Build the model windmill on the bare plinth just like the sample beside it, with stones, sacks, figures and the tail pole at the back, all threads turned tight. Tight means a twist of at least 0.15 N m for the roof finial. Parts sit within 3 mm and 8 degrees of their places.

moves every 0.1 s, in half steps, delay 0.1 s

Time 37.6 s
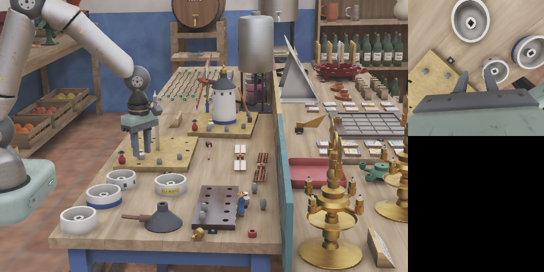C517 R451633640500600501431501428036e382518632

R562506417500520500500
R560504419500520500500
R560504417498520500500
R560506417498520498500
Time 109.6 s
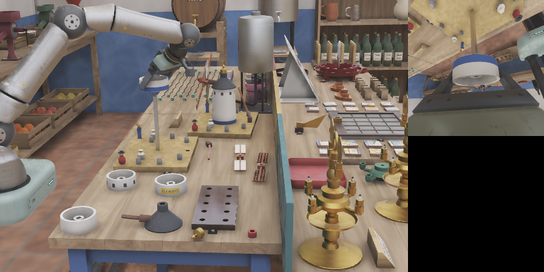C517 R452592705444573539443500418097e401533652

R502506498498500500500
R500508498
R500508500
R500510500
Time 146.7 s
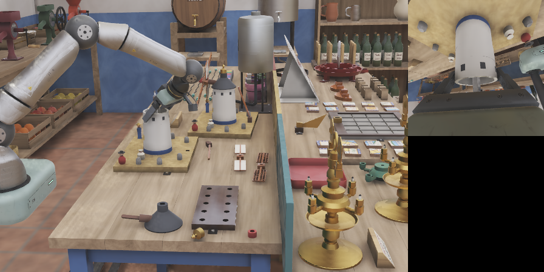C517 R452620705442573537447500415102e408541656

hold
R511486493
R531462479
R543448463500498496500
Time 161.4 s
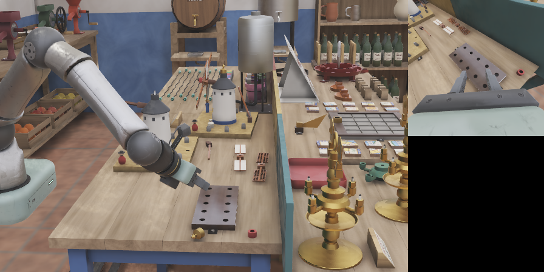C517 R492630571551562560572508432044e401541582

R488550412504494480500e508570432
R488552418504494484500
R490552434
R493544459500500498500
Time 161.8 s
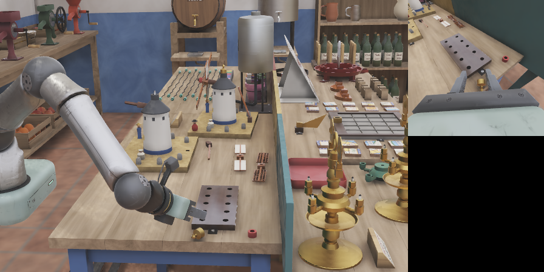C517 R489641552554553565576501436044e403556567

R496526481
hold
hold
hold
hold
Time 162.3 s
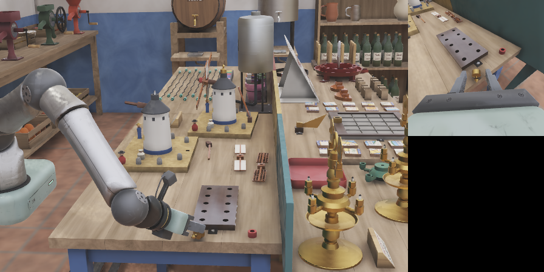C517 R489646549555553565576500435044e404563562

R505516507500502500500
R510532513500504498500
R512536516
R509528513
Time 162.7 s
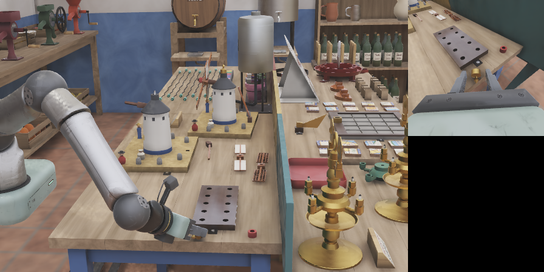C517 R490651551556553564575500434044e405565562

R505516509
hold
hold
R500500498500500500460
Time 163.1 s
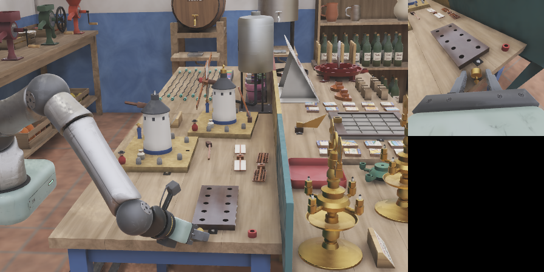C517 R491653552556553564575500434044e406566562

R500500498500500500460
R500500500500500500472
hold
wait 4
R497478506491498505500
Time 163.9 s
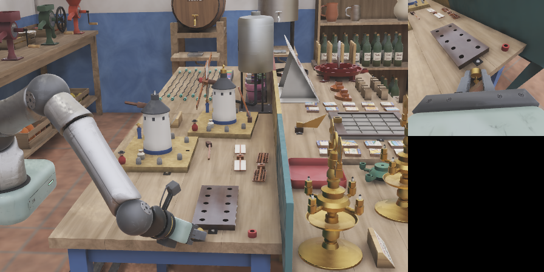C517 R491653552556553564575500434025e406566562

R494456517483496508500
R489446545477492509500
R482454568472490513500
R480456584470490515500
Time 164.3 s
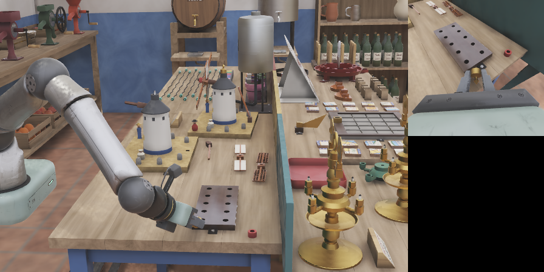C517 R490646556552562559577496437025e405555569

R477456592470490513500e486416597
R477460594475490511500
R476462596476492511500
R477464594476492511500
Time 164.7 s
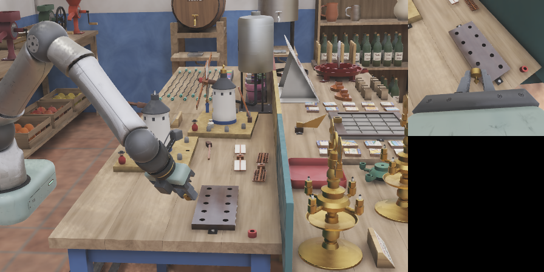C517 R485636576541578547582491444025e401536590

R476462596478492512500
R477462594479492510500
R479464594479492510500
R478464596479492510500
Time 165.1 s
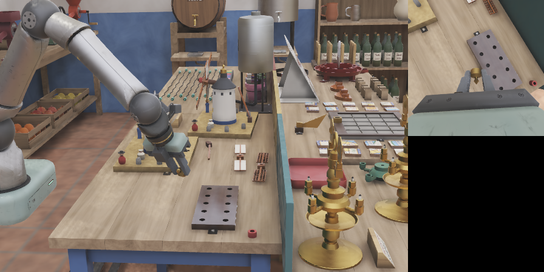C517 R480628597532588535586488450025e393525607

R477464596479494510500
R476464596481494510500
R478464596481492510500
R477466594481492510500
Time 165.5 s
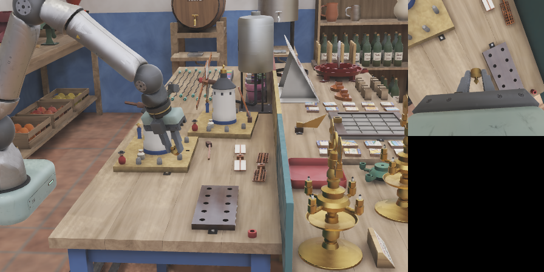C517 R474620618525594522589487457025e384518621

R476464596481494510500
R478464596479494510500
R478464596479494510500
R477464596481494508500
